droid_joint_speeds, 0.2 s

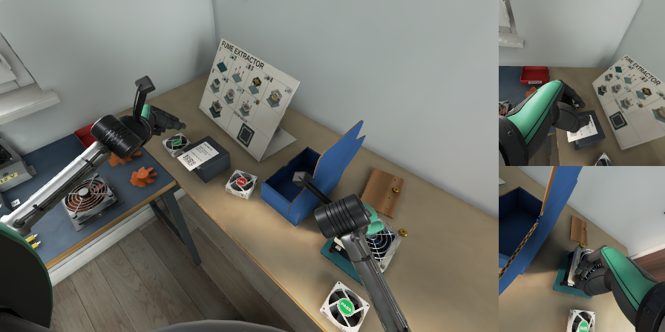R joints 2 10 -34 117 -27 -100 67, 388 -119 129, 1 0 -100, 77 -64 0, 6, tips 15 37 124, 23 56 125, 7 59 127, -10 40 66, -21 39 60. L joints -5 46 -3 118 10 -53 106, 523 335 247, 65 -41 -64, -54 -84 0, 8, tips 15 -31 124, 15 -63 125, 7 -44 75, -10 -40 66, -21 -39 60. Torso joints 394. Base. Head 15 48. Camera 82 22 651, 64 17 -75, 26 -97 0

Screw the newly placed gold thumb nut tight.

[-0.13, 0.88, 0.14, 0.56, 1.28, 1.00, -1.44, 0.92, 0.000, 0.000, 0.000, 0.000, 0.000, 0.000, 0.000, 0.000, 0.000, 0.000, 0.000, 0.000, 0.000, 0.000, 0.000, -0.01, 0.00, 0.01, 0.01, 0.00, 0.01, 0.00, 0.92, 0.000, 0.000, 0.000, 0.000, 0.000, 0.000, 0.000, 0.000, 0.000, 0.000, 0.000, 0.000, 0.000, 0.000, 0.000, 0.000, 0.000, 0.000, 0.00, 0.00, 0.00]
